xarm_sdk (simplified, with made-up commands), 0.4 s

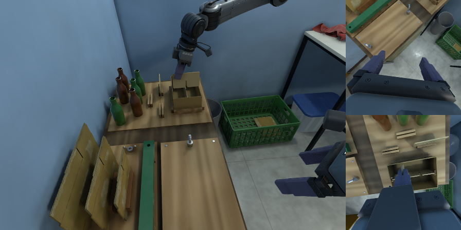R 366 -404 152, 26 -16 -95, -50 -86 0, 2. L 446 144 214, 10 -55 -83, -99 -10 -5, 94. Base. Camera 759 192 593, -37 -63 -68, -83 56 -7
right.set_servo_cartesian([365.6, -404.0, 152.3, 179.9, -17.9, -30.3])
right.set_gripper_position(20)
left.set_servo_cartesian([445.6, 144.2, 214.4, -176.4, -33.9, -86.4])
left.set_gripper_position(850)
base.move(0.0, 0.0, 0.0)

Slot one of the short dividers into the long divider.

right.set_servo_cartesian([366.7, -404.3, 140.5, 179.9, -17.9, -30.4])
right.set_gripper_position(0)
left.set_servo_cartesian([445.5, 144.0, 214.4, -176.4, -33.9, -86.4])
base.move(0.0, -0.1, 0.0)
